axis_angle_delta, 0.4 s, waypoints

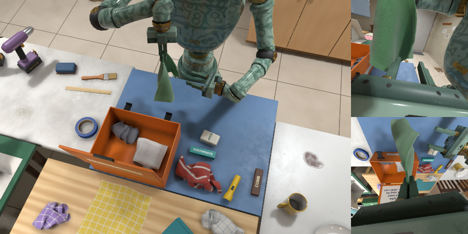R 425 -68 401, 40 11 -91, -26 97 0, 3. L 379 40 237, -19 -98 -7, -98 19 -1, 46. Base. Camera 1173 196 1368, -46 -14 -88, -25 97 -2

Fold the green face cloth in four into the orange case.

right position: 0.0 -0.1 0.0; rotation: 0.31 0.05 0.95 0.2; gripper: 0.0
left position: -0.9 -4.9 0.5; rotation: 0.07 0.14 -0.99 3.0; gripper: 4.8
base: 0.0 0.0 0.0
